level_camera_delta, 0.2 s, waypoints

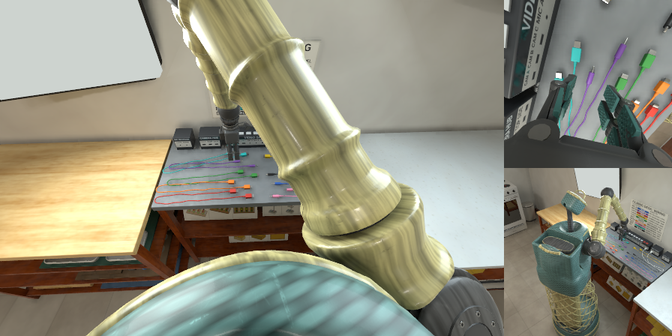R -88 632 649, 0 100 0, 16 0 -99, 50. Base. Head -24 49. Camera 702, 0 75 66, 100 0 0

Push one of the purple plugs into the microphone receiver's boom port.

R500515500500500500470 B500500500
